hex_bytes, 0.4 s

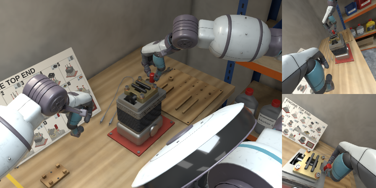R 34 724 968, -1 100 1, -68 -2 74, 4, tips 21 40 152, 24 74 154, 9 56 78. L -194 739 717, -1 100 0, -27 0 -96, 12, tips 24 -35 134, 26 -81 136, 9 -54 93. Base. Camera 1786, -1 65 76, 100 1 0

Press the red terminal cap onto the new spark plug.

800800800800800800F127C966E8847B19948A1800800800800800800800800800E63800800800800800800800800800800800800
